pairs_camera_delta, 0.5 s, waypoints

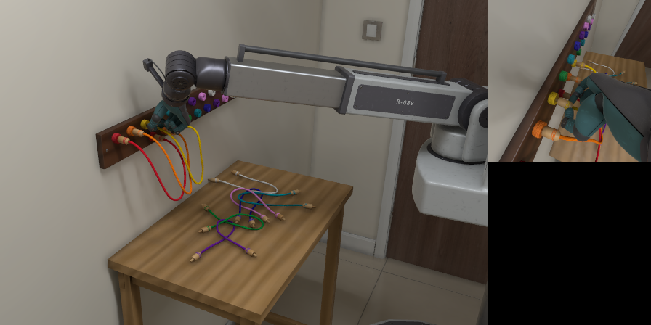R -230 -79 1310, -62 71 32, 42 -4 91, 0, tips 16 36 104, 19 58 103, 7 32 73, -8 28 66, -17 30 58. Base. Camera 784, 1 -91 -42

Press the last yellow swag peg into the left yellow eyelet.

position x=-6 y=-2 z=+3 grip=+1 thumb thumb_x=+4 thumb_y=+17 thumb_z=-11 index index_x=+3 index_y=-15 index_z=-11 middle middle_x=+0 middle_y=+1 middle_z=-3 ring ring_x=+0 ring_y=+0 ring_z=-4 little little_x=+0 little_y=+1 little_z=+0 | base forward=+0 left=+0 turn_left=+0.0
